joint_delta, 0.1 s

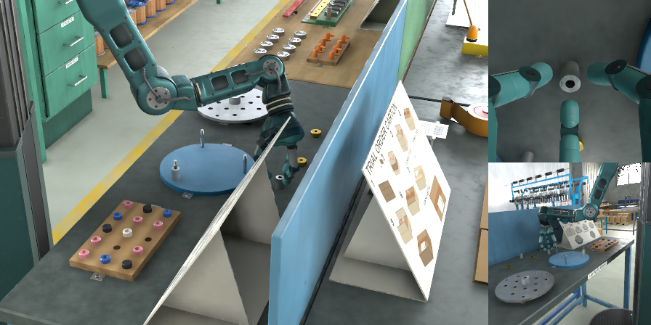R joints -14 17 83 -39 -91 -104, 493 32 41, 0 0 -100, -40 92 0, 36, tips 0 -27 153, 23 13 153, -23 13 153. Torso joints 794. Base. Camera 270 -1448 940, 8 86 -50, 100 -8 1

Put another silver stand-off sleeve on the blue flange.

R500499475500521517499i500500500m500500500 B500500500
